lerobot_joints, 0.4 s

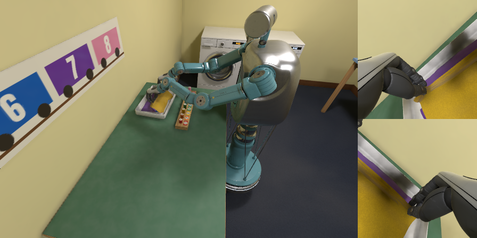R joints 57 12 -44 66 11 -60 40, 690 -132 73, 17 0 -99, 98 -1 17, 0, tips 15 35 125, 21 49 125, 4 51 125. L joints 62 0 -44 53 6 -57 40, 704 62 78, 18 0 -98, -98 2 -18, 0, tips 15 -39 125, 23 -50 126, 5 -49 126. Torso joints 288. Base. Camera 285 1032 818, 17 -73 -66, -97 -23 1
{"right_j1.pos": 57.3, "right_j2.pos": 12.1, "right_j3.pos": -44.5, "right_j4.pos": 66.3, "right_j5.pos": 11.4, "right_j6.pos": -60.2, "right_j7.pos": 39.5, "right_grip.pos": 0, "right_thumb_x.pos": 14.9, "right_thumb_y.pos": 35.3, "right_thumb_z.pos": 124.7, "right_index_x.pos": 21.2, "right_index_y.pos": 48.8, "right_index_z.pos": 125.1, "right_middle_x.pos": 3.7, "right_middle_y.pos": 50.6, "right_middle_z.pos": 124.8, "left_j1.pos": 61.8, "left_j2.pos": 0.1, "left_j3.pos": -43.9, "left_j4.pos": 53.0, "left_j5.pos": 6.1, "left_j6.pos": -57.3, "left_j7.pos": 39.8, "left_grip.pos": 0, "left_thumb_x.pos": 14.9, "left_thumb_y.pos": -39.1, "left_thumb_z.pos": 125.3, "left_index_x.pos": 23.1, "left_index_y.pos": -49.9, "left_index_z.pos": 125.6, "left_middle_x.pos": 4.8, "left_middle_y.pos": -49.4, "left_middle_z.pos": 125.7, "t1.pos": 288.4, "forward.pos": 0.0, "left.pos": 0.0, "turn_left.pos": 0.0}

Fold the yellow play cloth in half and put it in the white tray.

{"right_j1.pos": 57.4, "right_j2.pos": 11.4, "right_j3.pos": -44.3, "right_j4.pos": 64.2, "right_j5.pos": 10.9, "right_j6.pos": -58.6, "right_j7.pos": 40.0, "right_grip.pos": 0, "right_thumb_x.pos": 15.9, "right_thumb_y.pos": 50.7, "right_thumb_z.pos": 119.7, "right_index_x.pos": 19.9, "right_index_y.pos": 40.6, "right_index_z.pos": 121.5, "right_middle_x.pos": 4.1, "right_middle_y.pos": 46.6, "right_middle_z.pos": 122.8, "left_j1.pos": 62.4, "left_j2.pos": -0.9, "left_j3.pos": -43.9, "left_j4.pos": 49.5, "left_j5.pos": 5.9, "left_j6.pos": -55.0, "left_j7.pos": 39.7, "left_grip.pos": 0, "left_thumb_x.pos": 16.7, "left_thumb_y.pos": -56.9, "left_thumb_z.pos": 118.9, "left_index_x.pos": 20.2, "left_index_y.pos": -38.7, "left_index_z.pos": 120.4, "left_middle_x.pos": 4.9, "left_middle_y.pos": -44.6, "left_middle_z.pos": 123.4, "t1.pos": 288.4, "forward.pos": -0.1, "left.pos": 0.2, "turn_left.pos": 0.0}
